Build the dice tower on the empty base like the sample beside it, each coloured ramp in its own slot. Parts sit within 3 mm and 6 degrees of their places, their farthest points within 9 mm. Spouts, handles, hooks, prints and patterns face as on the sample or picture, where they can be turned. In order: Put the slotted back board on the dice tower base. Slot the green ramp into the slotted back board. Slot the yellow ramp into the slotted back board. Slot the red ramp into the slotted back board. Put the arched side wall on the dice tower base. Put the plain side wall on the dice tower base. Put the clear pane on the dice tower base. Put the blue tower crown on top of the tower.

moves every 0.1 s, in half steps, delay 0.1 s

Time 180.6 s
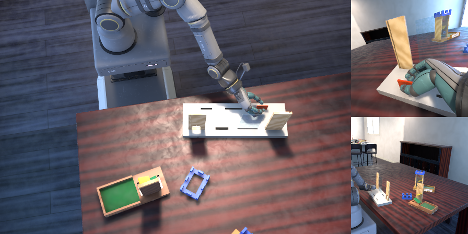C567 R571838399582557499498502400018t513524604i517555605m504555605e494755463

hold
Rt500502500i500498500m500497500
Rt500504500i500495500m500495500
Rt500504500m500495500
Rt500504500i500495500m500494500
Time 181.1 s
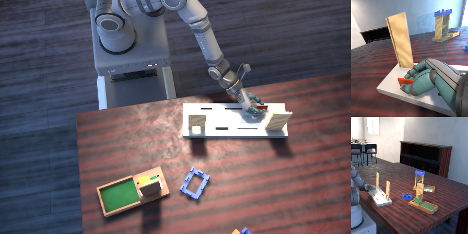C567 R571839399582557499498502400011t513527604i517551605m504551606e494755463

Rt500504500i500495500m500494500
Rt500504500i500495500m500494500
Rt500504500i500495500m500494500
Rt500502500i500495500m500499499
Rt500504499i500498499m500498499
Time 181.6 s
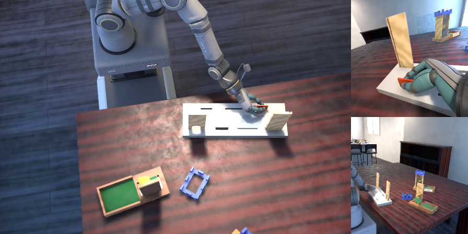C567 R571839399582557499498502400002t513530605i517545606m504545606e494755463

Rt501509496i500496497m500497497
R498496499t501512495i500494496m500495497
R499482497
R499468497m500495498
R499456497i499493498
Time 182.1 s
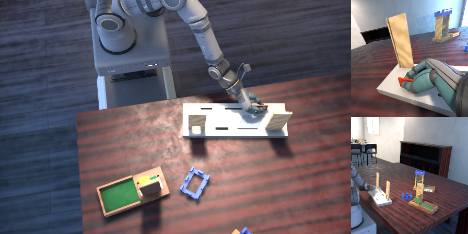C567 R571838399582557499498502400000t513532604i518545605m504545605e494755463

R498456499
R498466499
hold
hold
hold
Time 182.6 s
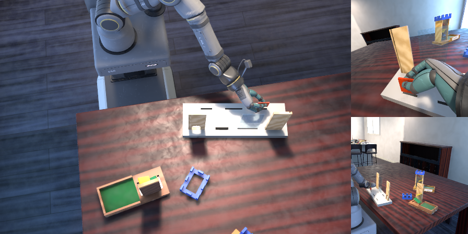C567 R571831399582557499498502400000t513532604i517545605m503544605e491750464

hold
R496486498497492507500
R494472499493484514500
R488450497489476524500
R482434496486472531500
R478424494486468535500
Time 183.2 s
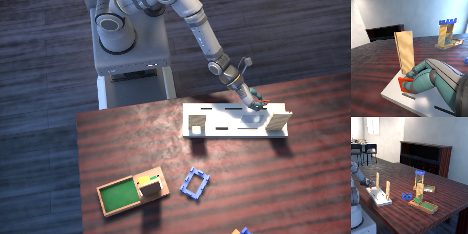C567 R570826399576565504508498400000t513532604i517545605m503544605e487745462

R474422490484468539500
R469424486484466539500
R465426481484466539500
R460428477483466536500
R458432471483464536500
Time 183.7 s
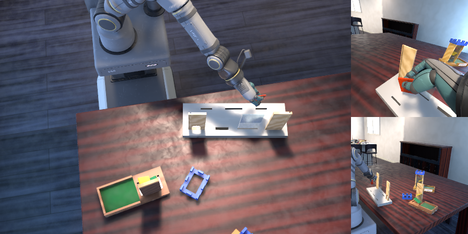C567 R563812397554583511531492405000t513532604i517545605m503544605e475734455

R455436468484464534500
R452442466486464535500
R449446463486462535500
R445452461486462535500
R443458458486462533500
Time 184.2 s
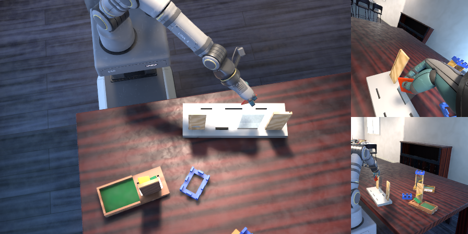C567 R554802391530595512555493417000t513532604i517545605m503544605e462730445

R439464456486462533500
R436470452486460533500
R434476451486460533500
R431482450487460532500
R429486449489460532500
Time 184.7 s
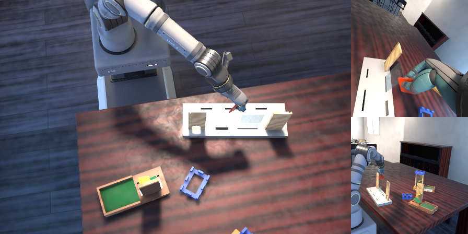C567 R541796382505600507575501434000t513532604i517545605m503544605e456730439

R426492445489458532500
R424494445489458532500
R423498444489458532500
R420502445489458532500
R420506445490458531500
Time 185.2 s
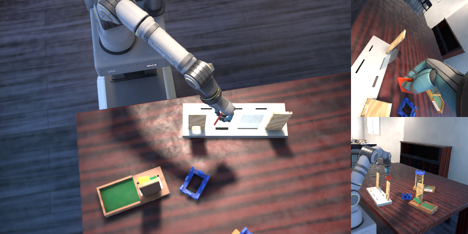C567 R526795371483598498589515457000t513532604i517545605m503544605e452733433

R417510446490458531500
R417512446490458531500
R416516447490458531500
R416518447490458531500
R417520450492458532500
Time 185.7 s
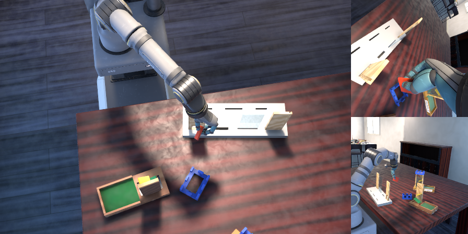C567 R510798360466593484593531481000t513532604i517545605m503544605e449736428

R417520450492456532500
R417522452492456532500
R417522455490456531500
R417524456490458531500
R420524458490458531500t500510497i499492496
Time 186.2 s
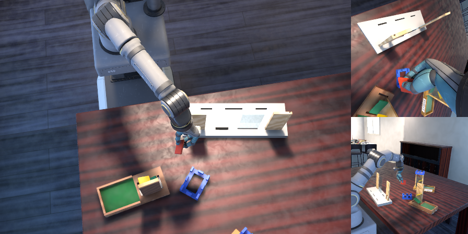C567 R493802350454583467586550506000t513532604i517545605m503544605e447738424

R421524461490458531500
R423522462490458531500
R425522462490458531500
R428520464490458531500
R435520465490458531500
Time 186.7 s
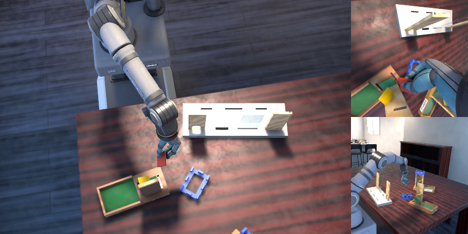C567 R480806343451571450572566523000t513532604i516544605m503544605e444739423

R442516464488458530500
R452514462489462528500
R470512461490468522500
R484508464492476516500
R493504472495484511500
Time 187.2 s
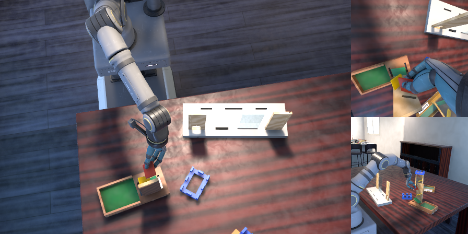C567 R470809335454558432550579534000t513532604i516544605m503544605e443741421

hold
hold
hold
hold
R501502498491500500500
R504504497486498502500t500511496i501493497
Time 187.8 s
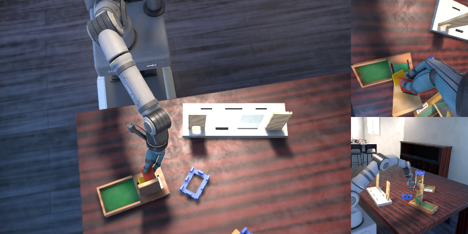C567 R470809333455556430546581535000t513532604i516544605m503544605e443742420

R504504497485498504500
R503502495
R502502492
R502502492
hold
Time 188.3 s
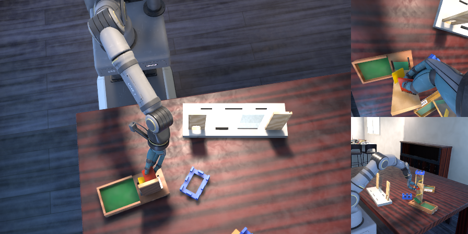C567 R470809332455550426545584530000t513532604i518544605m503544605e444741421

hold
hold
R499498502
R497498505
R497496505501502498500
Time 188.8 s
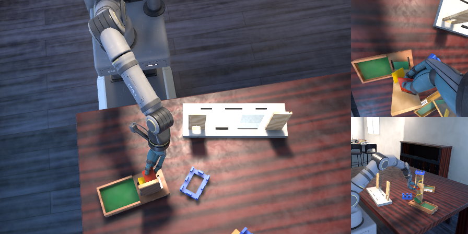C567 R471809331455550426545584529000t513532604i518544605m503544605e444741421

R497498505502504496500
R498498504502506496500
R499498502502506496500
hold
hold
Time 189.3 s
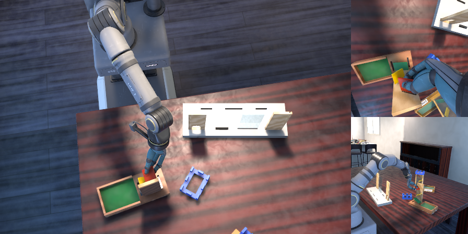C567 R470809332454551427547583529000t513532604i518544605m503544605e444741421

hold
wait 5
R497498505
R497498507
R497498507499498497500
R496500505495498496500
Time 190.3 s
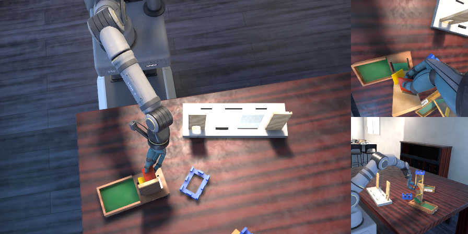C567 R470809333454551428547583529000t513532604i518544605m503544605e444740422

R496500503495496497500
R496500503495496497500
R497500501496496498500
hold
hold
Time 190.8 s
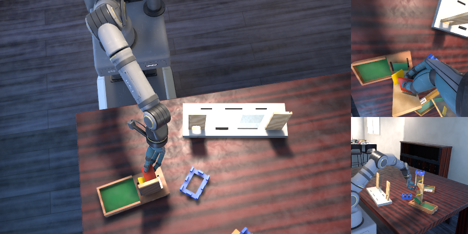C567 R470809333456550425548583527000t513532604i518544605m503544605e443738423

hold
R499498497
R500498496498498499500
R501500494
R502500492497498501500
R502500492
hold
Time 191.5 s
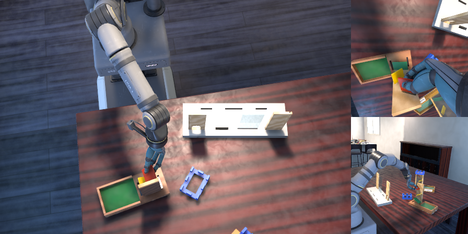C567 R470809333457549424548583527000t513532604i518544605m503544605e443739423

R502498492t501511496
R502500492
hold
hold
hold
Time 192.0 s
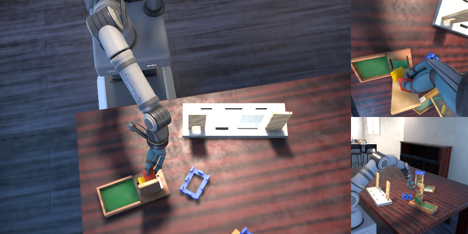C567 R471809331457549424548584527000t513532604i518544605m503544605e443740422

hold
R501498494
R503500488
R505500485502500501500
R505502485
hold
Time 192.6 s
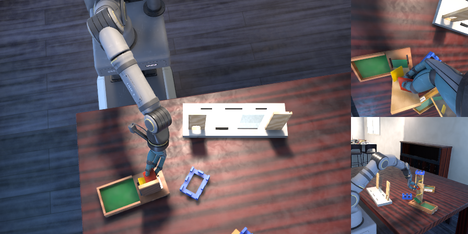C567 R471809330457549424548584527000t514532604i518544605m503544605e444741421

hold
R500500496
hold
hold
hold
R498500499501502503500t501517493i498489495m501493496
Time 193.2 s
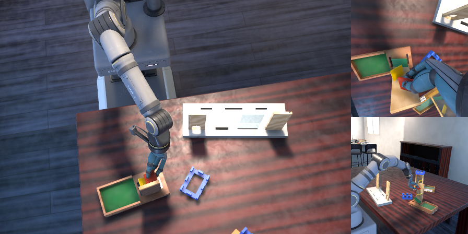C567 R472810329457549424547584528000t514532604i519544605m503544605e444742420

R496502500505502504500t501520491i498487494m501492496
R497502501504502506500
R498502499501500507500i499488495m500493497
R500502500502500501500
R500500500503500495500
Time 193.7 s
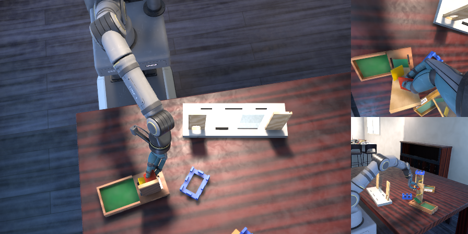C567 R471810329455549425545585528000t513533604i515545605m505544605e445743419

R500496500
hold
R499496497499500502500
R498496499497500507500
R496498498497500505500
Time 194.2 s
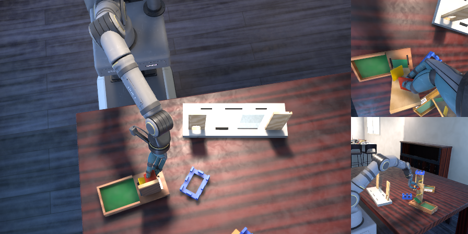C567 R472810329456550426546584529000t513533604i515545605m505544605e445743419

R496498498499500502500
R498500499501500498500
hold
R501500498
hold
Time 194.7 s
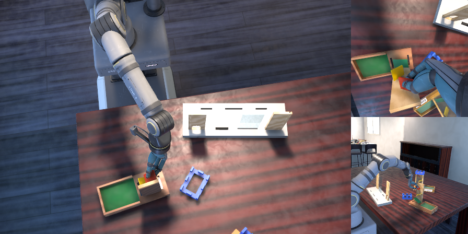C567 R471810329455550426545584529000t513533604i515545605m505544605e445743419

hold
R501500498
R499500497
hold
R499500497
hold
Rt501519492m499492496
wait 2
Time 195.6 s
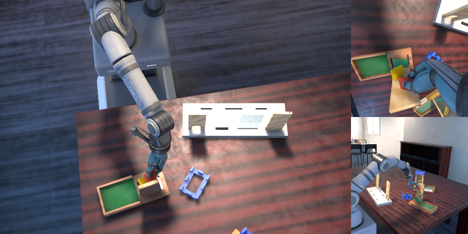C567 R472810329455550426546584529000t513533604i515545605m504544605e445743419

R498500504495500497500
R496502509491500496500
R493502514486500496500
R492504516486500496500
R494502513
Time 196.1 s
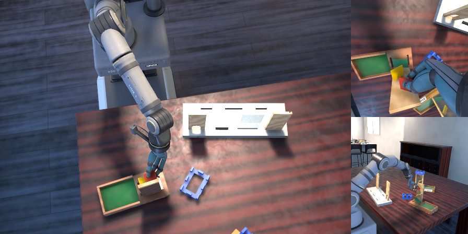C567 R471810329456548424547585526000t512533604i514545605m503544605e444741421

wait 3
Rt500519491i502487494m501492495
hold
hold
R499500502
R499500502498500499500
hold
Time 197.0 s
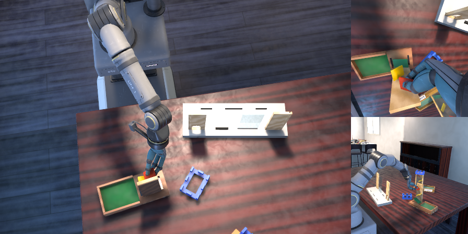C567 R471810331456545422548585522000t512533604i515545605m502544605e444739423

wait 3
Rt500510496i501493497m501496498
R499498502t500499500i500499500m500499500
Ri500501500m500501500
Rt500499500i499502500m500502500
Rt500499500i499502500m500502500
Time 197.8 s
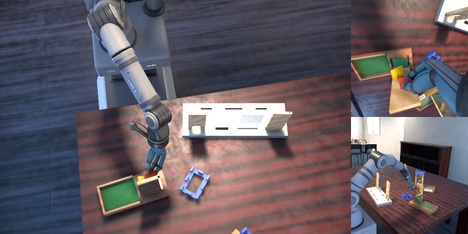C567 R471810331457544422548585522002t512531604i515546605m502545606e444738424

Rt500498500i499503500m500503500
Rt500493500i501506500m500508500
Ri502506500
R498500499t501496500
Ri502503501m501502500
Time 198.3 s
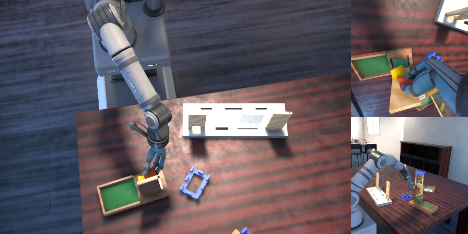C567 R471810331457544422548585522016t512524604i516553605m502554605e444738424

Rt501500501
Ri501501500
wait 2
R500496520
R504490539501500498500
R510484558505494494500
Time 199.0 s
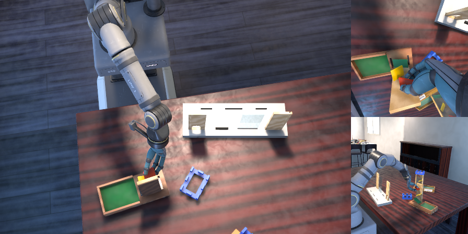C567 R471810332457544422548585522017t513524605i517555605m503554605e444738424

R515480567511490490500t500498500i501502500m500502500
R524480562519482483500t500496500i501504500m500505500
R530480554525476479500
R533482542530472474500
R536482532531468472500
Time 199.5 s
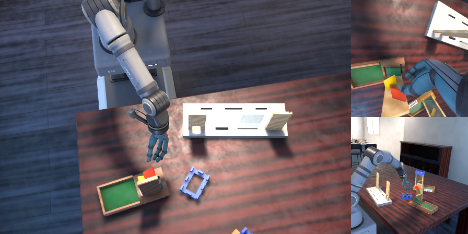C567 R475807343466553423552579532024t513521605i518558605m503558605e440732431

R534484527529466472500
R532484522527466471500
R526486519527466471500
R525484518527466471500
R523486517525464470500e456534466
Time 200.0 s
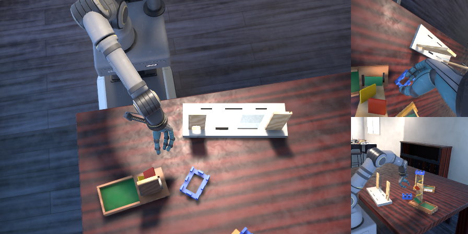C567 R482805349494572430555561557026t513520605i518559605m503559605e432733429

R523484517525464470500
R521484521525464470500
R518482522523464471500
R519482526523464471500
R519480529523464471500
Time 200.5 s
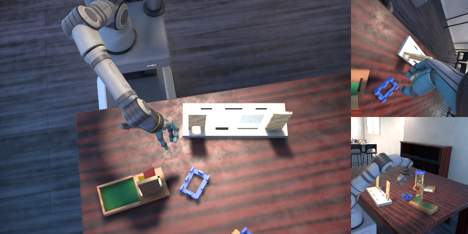C567 R488802354527581447547537580026t513520605i518559605m503559605e424741421

R520478532523462471500
R521476536521462470500
R524474542521464470500
R525474549521464470500
R529474556522464468500
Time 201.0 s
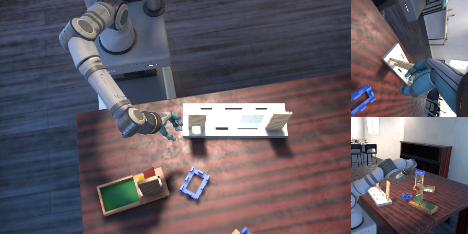C567 R493798362553579469530516594026t513520605i518559605m503559605e421748417

R531476561522464468500
R535482563521466470500
R537490562520468472500
R538504551516474476500
R531516537512480484500
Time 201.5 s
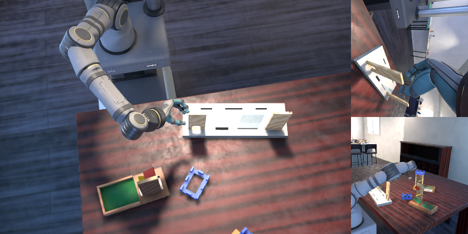C567 R500794373571570492512500599026t513520605i518559605m503559605e421753414

R522516524507488490500
hold
hold
hold
hold
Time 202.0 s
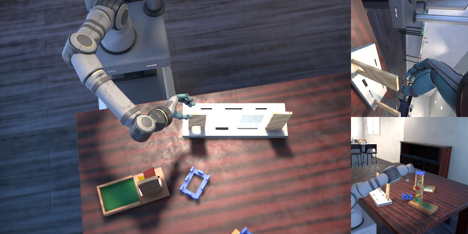C567 R504796379577564502502494600026t513520605i518559605m503559605e421756412

R507516499502500501500
R513530500
R520542500503498499500
R520542500
R517540501
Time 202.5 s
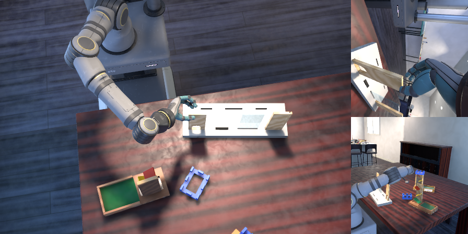C567 R507800379577564503502493600026t513520605i518559605m503559605e423758411

R514534502
R508522502
hold
hold
Rt500505500i500497500m500497500
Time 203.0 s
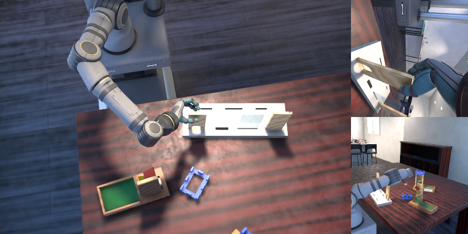C567 R509806379577564503501493600026t513520605i518559605m503559605e424761409

R500500500t500507500i500495500m500494500
Rt500507500i500495500
Rt500506500i500495500m500494500
Rt500506500i500495500m500494500
Rt500506500i500495500m500494500
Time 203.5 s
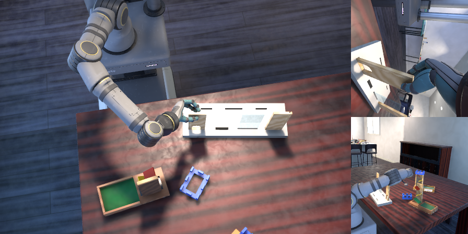C567 R509806379577564503501493600011t513528605i518553605m503552606e424761409

Rt500506500i500494500m500494500
Rt500501500i500494500m500499500
Rt500505498i499498499m500498498
Rt501510496i499496498m500497498
Rt502515495i499494497m500495498
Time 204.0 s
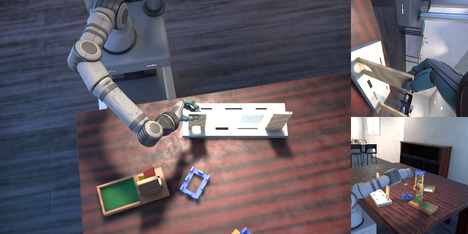C567 R509806379577564503501493600005t513531605i518548606m503549605e424761409

Rt502515495i499492497
R498496499t501514495
R498484499m501494497
R499468497i500492497
R499456497
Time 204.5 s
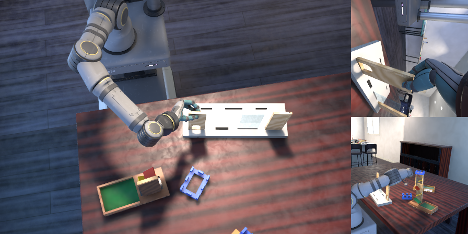C567 R509804379577564503501493600003t512532605i517548605m504548606e424761409

R499454497
R499466497
hold
hold
hold
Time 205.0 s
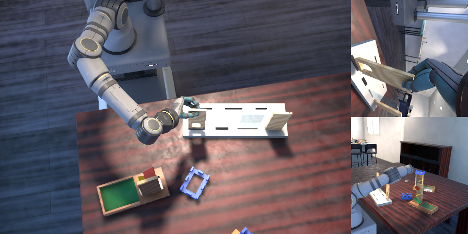C567 R509798378577564503501493600003t513532605i518548605m504548606e425759410

hold
R496498498500504500500
R493496497498506499500
R478488490496514498500
R460482481495520496500
R434474471494530495500
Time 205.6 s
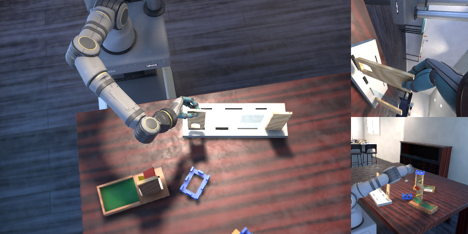C567 R507797377577564498507494600003t513532605i518548605m504548606e422757411

R412468461493536497500
R396466453493542501500
R385464448494546504500
R378468445497548507500
R377472442498548510500
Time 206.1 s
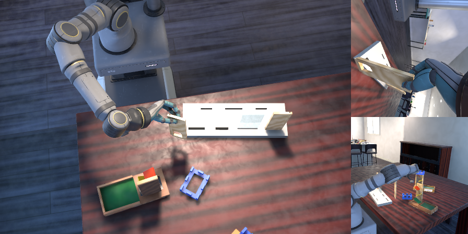C567 R490791368574563477531499595003t513532605i518548605m504548606e410751419

R379476437499548511500
R384480432501548512500
R389486426502550510500
R398492421503550508500
R407498416502550505500
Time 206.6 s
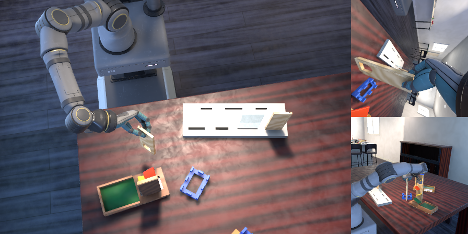C567 R465787353557568453563502578003t513532605i518548605m504548605e402746428

R418502411503550504500
R432510406500552500500
R448518403499550497500
R469530406497550492500
R493540413496546489500
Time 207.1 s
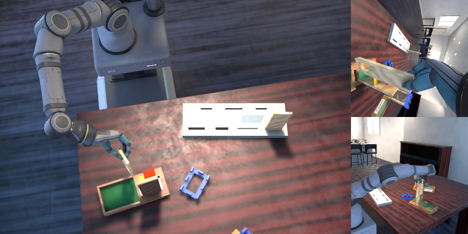C567 R452789337540569439583501556003t513532605i518548605m504548605e402748427

R514546432494538489500
R528546454495530491500
R533540476496520494500
R533532491497512496500m500495498
R525522499
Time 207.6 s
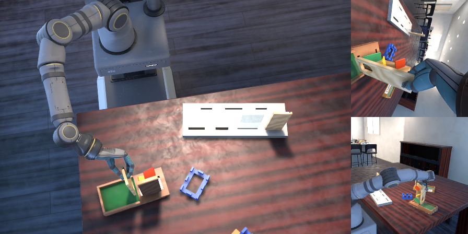C567 R455798325529565429594497535003t513532605i518548605m504548606e402753423

R517514501
hold
hold
hold
hold
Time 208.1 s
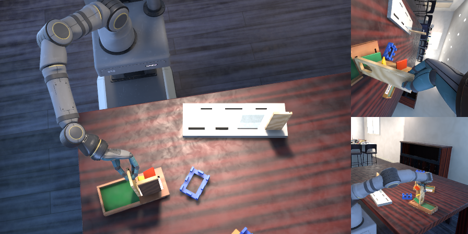C567 R457800325528564429594497534003t513532605i518548605m504548606e402754423

R504500500
R509502500500502500500
R513504501
R513504501
R508506502
R504506500
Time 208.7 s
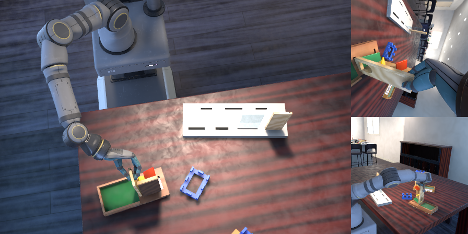C567 R459800326528564429594497534003t513532605i518548605m504548606e402753422

R502508501
R500508500
R500506500
hold
hold
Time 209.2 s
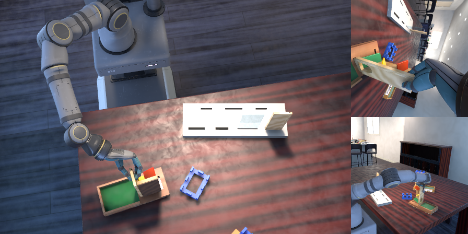C567 R459802326528564429594497534003t512532605i518548605m504548606e402754422

hold
Rt503523489i499485493m500492496
R500504500t506535479i498477487m500487493
R500510500499498502500t507539474i498474485m501485492
R499518502t507539474i498474485
R501524503497498501500m504486493
R501528503
